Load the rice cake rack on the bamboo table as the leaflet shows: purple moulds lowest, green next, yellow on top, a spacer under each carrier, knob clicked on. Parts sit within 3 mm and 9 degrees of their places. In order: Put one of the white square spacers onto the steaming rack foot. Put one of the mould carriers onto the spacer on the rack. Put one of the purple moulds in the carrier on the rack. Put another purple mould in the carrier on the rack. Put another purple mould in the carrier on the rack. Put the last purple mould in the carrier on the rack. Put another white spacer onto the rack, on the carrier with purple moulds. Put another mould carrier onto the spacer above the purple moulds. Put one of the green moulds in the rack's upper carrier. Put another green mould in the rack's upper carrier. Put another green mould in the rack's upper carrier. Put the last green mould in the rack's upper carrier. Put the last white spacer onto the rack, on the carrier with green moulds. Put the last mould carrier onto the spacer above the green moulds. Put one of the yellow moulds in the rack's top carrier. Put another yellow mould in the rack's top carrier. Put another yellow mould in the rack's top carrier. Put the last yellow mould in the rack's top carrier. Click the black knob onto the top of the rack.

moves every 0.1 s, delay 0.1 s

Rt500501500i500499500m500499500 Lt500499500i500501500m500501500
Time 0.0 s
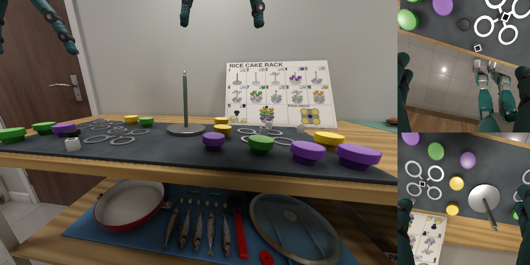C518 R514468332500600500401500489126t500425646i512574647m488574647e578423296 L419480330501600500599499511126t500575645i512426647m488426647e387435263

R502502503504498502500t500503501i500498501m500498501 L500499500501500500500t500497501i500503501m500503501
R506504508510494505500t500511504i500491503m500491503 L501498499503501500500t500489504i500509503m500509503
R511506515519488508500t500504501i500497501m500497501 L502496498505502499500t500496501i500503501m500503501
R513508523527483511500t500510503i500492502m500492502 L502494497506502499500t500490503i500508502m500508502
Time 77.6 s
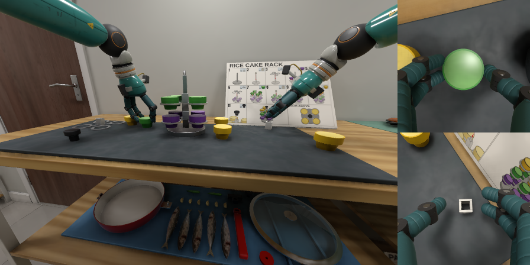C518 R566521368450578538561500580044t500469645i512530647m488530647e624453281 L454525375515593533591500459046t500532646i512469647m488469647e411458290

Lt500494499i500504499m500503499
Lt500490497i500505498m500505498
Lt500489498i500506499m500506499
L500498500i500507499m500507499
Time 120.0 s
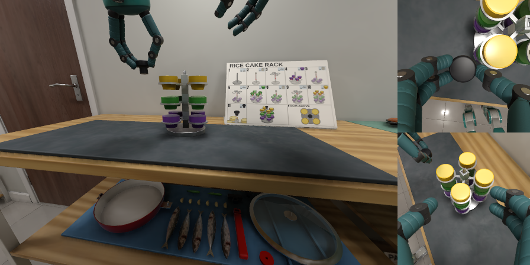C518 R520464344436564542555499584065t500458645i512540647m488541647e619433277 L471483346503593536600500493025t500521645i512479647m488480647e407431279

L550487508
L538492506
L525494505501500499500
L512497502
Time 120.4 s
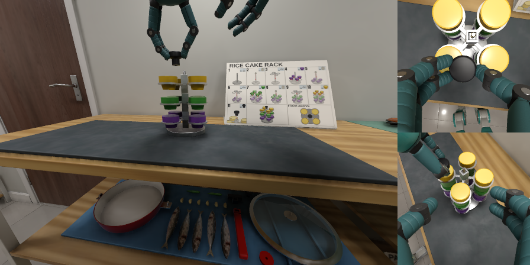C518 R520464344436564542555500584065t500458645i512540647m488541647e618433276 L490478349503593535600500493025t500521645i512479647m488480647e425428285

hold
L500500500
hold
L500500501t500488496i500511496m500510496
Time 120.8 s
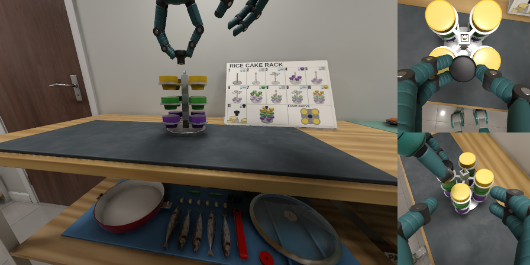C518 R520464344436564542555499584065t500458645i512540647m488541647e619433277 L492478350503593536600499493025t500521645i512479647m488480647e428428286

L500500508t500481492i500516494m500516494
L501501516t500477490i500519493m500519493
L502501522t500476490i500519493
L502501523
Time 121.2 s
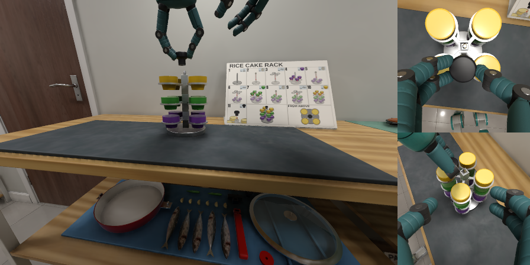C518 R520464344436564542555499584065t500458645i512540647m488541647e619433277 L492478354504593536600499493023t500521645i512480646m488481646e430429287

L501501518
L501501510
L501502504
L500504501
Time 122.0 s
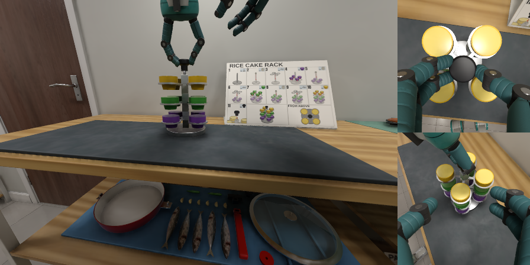C518 R520464344436564542555499584065t500458645i512540647m488541647e619433277 L493480361504593536600499493023t500521645i512480646m488481646e435433290

hold
L500503500
L500506500
L499508500
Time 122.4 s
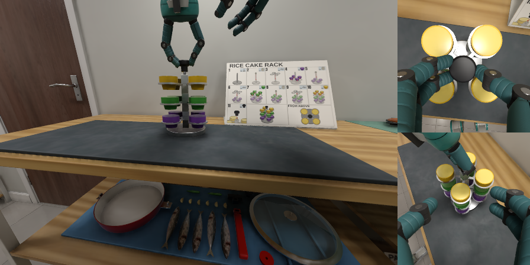C518 R520464344436564542555499584065t500458645i512540647m488541647e619433277 L493481361504593536600499493023t500521645i512480646m488481646e435433290

L500508500
L500508500
L499510500
L499512500499500501500
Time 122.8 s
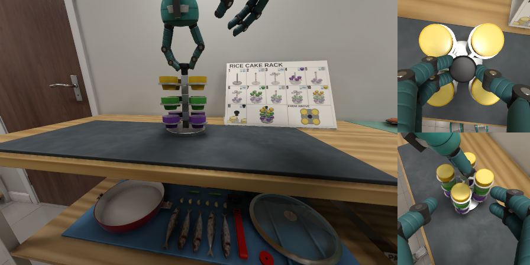C518 R520464344436564542555499584065t500458645i512540647m488541647e619433277 L493483361504593537600499493023t500521645i512480646m488481646e434434290

L499513501
L499511501
L499509500
L499505500
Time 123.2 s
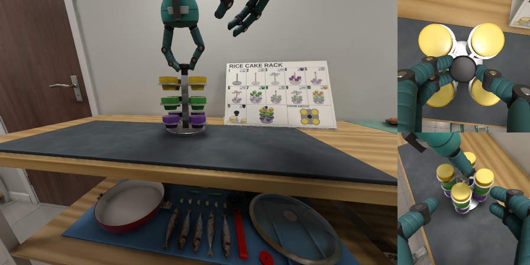C518 R520464344436564542555499584065t500458645i512540647m488541647e618433277 L493483361504593537600499493023t500521645i512480646m488481646e434434291

L499502500
L499500500
L499499500
hold
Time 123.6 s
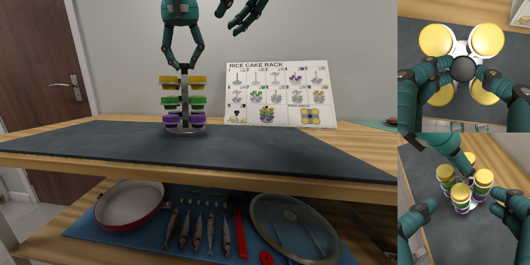C518 R520464344436564542555499584065t500458645i512540647m488541647e618433277 L493483361503593536600499493023t500521645i512480646m488481646e434434290

hold
hold
L499498500
hold
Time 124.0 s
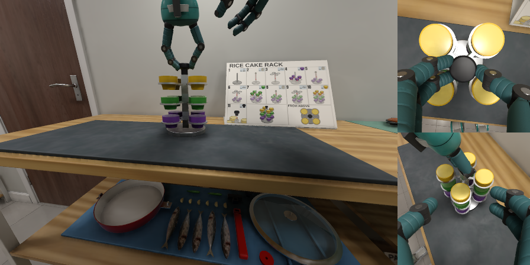C518 R520464344436564542555499584065t500458645i512540647m488541647e619433276 L493483361503593536600499493023t500521645i512480646m488481646e435434290

hold
L500500500
hold
hold
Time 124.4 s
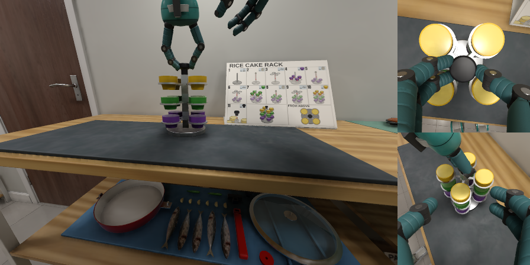C518 R520464344436564542555499584065t500458645i512540647m488541647e619433276 L493483361503593536600499493023t500521645i512480646m488481646e435434290

hold
L499499500t500485494i500511496m500511496
L499498500t500497499i500502499m500502499
Lt500501500i500499500m500499500
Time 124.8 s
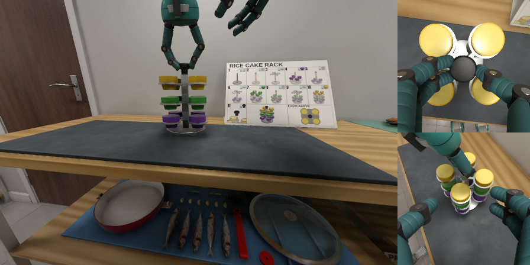C518 R520464344436564542555499584065t500458645i512540647m488541647e619433276 L493483361503593536600499493024t500522645i512480646m488481646e435434290

Lt500502500i500498500m500498500
Lt500503500i500497500m500497500
L500499500t500505500i500494500m500493500
L500496500t500514500i500486500m500485500
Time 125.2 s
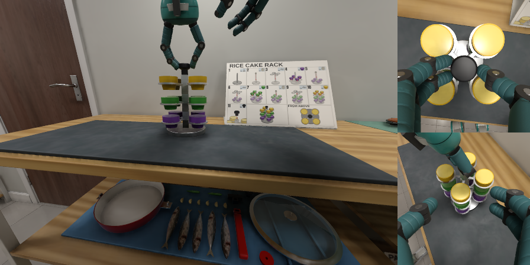C518 R520464344436564542555499584065t500458645i512540647m488541647e619433277 L492482361503593536600500493030t500525645i512477646m488478646e435434290

L500491498t500519500i500480500m500479500
L499484492503500500500
L497477485507500499500
L494475475512500499500
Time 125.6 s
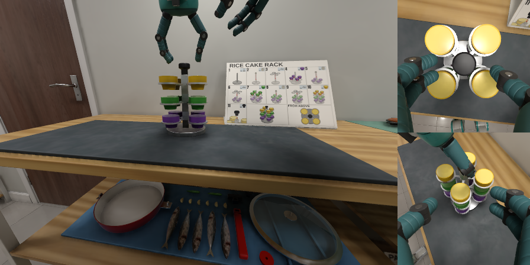C518 R520464344436564542555500584065t500458645i512540647m488541647e618433276 L492477359503592539600500493067t500543646i512459647m488458647e434431289

L493478466516500499500
L493482460518500499500
L496485458518500499500
L500488458517500498500
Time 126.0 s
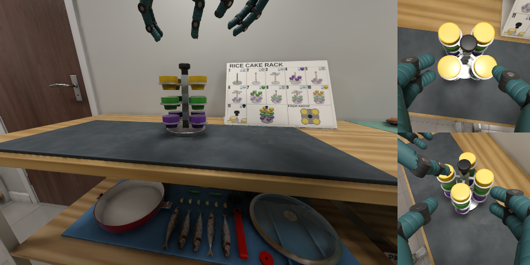C518 R520464344436564542555499584065t500458645i512540647m488541647e619433277 L489467344504579561600500493071t500545645i512457646m488456646e420422280

L502491461516500498500e488485481
L503494470511500499500
L502497480506500500500
L501499491
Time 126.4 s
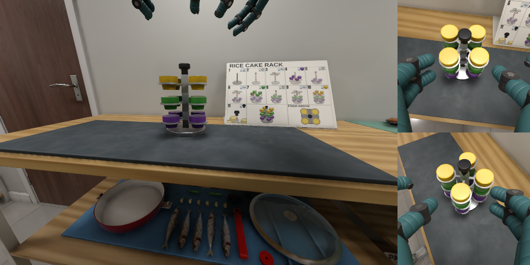C518 R520464344436564542555499584065t500458645i512540647m488541647e619433277 L490463330506565576600499493071t500545645i512457646m488456646e413416272

hold
hold
L501500500500500500500
hold
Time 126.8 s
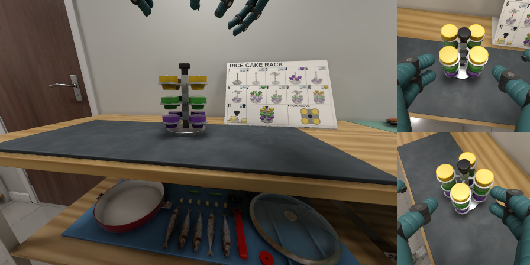C518 R520464344436564542555499584065t500458645i512540647m488541647e619433277 L490463328506564576600499493071t500545645i512457646m488456646e413415271

hold
hold
hold
hold
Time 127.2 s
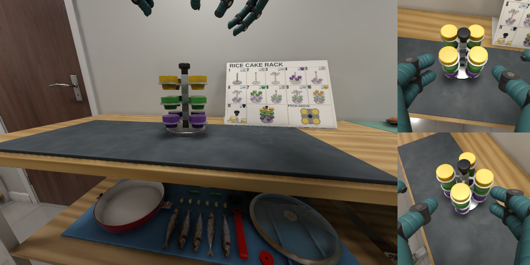C518 R520464344436564542555499584065t500458645i512540647m488541647e619433277 L490463328506564577600499493071t500545645i512457646m488456646e414415271

hold
hold
hold
hold
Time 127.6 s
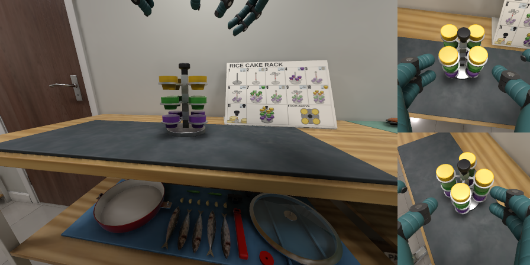C518 R520464344436564542555499584065t500458645i512540647m488541647e619433277 L490463328506564577600499493071t500545645i512457646m488456646e414415271

hold
hold
hold
hold
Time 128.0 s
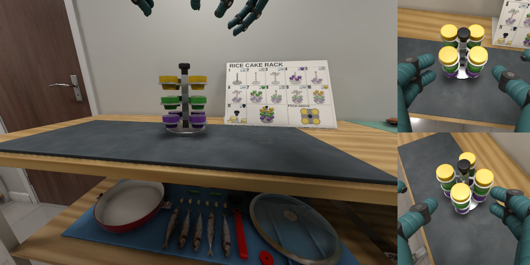C518 R520464344436564542555499584065t500458645i512540647m488541647e619433277 L490463328506564577600499493071t500545645i512457646m488456646e414415271

done
